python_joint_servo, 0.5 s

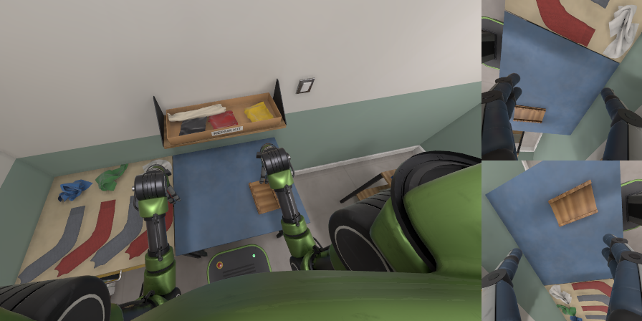R joints -7 -11 135 -15 -78 -160, 450 -207 1112, 15 0 -99, -96 26 -14, 125, tips 0 -72 145, 12 70 147, -12 70 146. L joints -7 -10 134 -15 -78 -160, 454 206 1113, 15 0 -99, 95 27 14, 124, tips 0 71 145, 12 -70 147, -12 -70 147. Torso joints 798. Base. Camera 99 -16 1789, 51 -12 -85, -23 -97 0
right.servo_j([-0.122, -0.194, 2.353, -0.264, -1.354, -2.798])
right.gripper.move(0.125)
right.move_thumb(0.000, -0.072, 0.145)
right.move_index(0.012, 0.070, 0.147)
right.move_middle(-0.012, 0.070, 0.146)
left.servo_j([-0.121, -0.183, 2.345, -0.264, -1.359, -2.787])
left.gripper.move(0.124)
left.move_thumb(0.000, 0.071, 0.145)
left.move_index(0.012, -0.070, 0.147)
left.move_middle(-0.012, -0.070, 0.147)
torso.move(0.798)
base.move(0.000, 0.000, 0.000)

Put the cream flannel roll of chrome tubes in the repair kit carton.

right.servo_j([-0.116, -0.232, 2.326, -0.265, -1.297, -2.782])
right.move_thumb(0.000, -0.071, 0.145)
right.move_middle(-0.012, 0.071, 0.146)
left.servo_j([-0.119, -0.225, 2.319, -0.266, -1.294, -2.771])
left.gripper.move(0.125)
left.move_index(0.012, -0.071, 0.146)
